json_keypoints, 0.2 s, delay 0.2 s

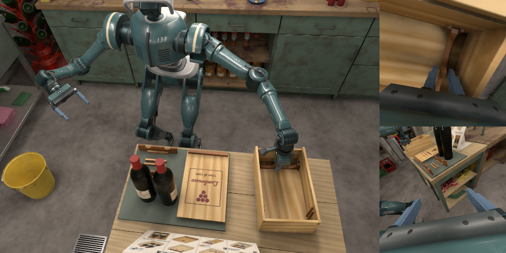R 464 -261 171, 29 82 -50, 94 -33 0, 110. L 422 673 38, -1 0 -100, -97 -24 1, 26. Base. Camera 1136 562 1158, -57 -23 -79, -30 95 -5
{"right": {"points": [429.2, -358.9, 231.3, 402.6, -239.4, 171.1, 525.2, -282.7, 171.2]}, "left": {"points": [423.3, 673.2, 158.0, 399.5, 667.3, 38.3, 444.3, 678.5, 37.7]}, "base": [0.0, 0.0, 0.000]}

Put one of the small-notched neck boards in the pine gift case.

{"right": {"points": [428.9, -359.0, 231.4, 402.3, -239.4, 171.2, 524.9, -282.8, 171.3]}, "left": {"points": [434.7, 644.5, 226.7, 417.9, 647.1, 105.1, 468.8, 657.6, 109.4]}, "base": [0.1, 0.0, 0.000]}
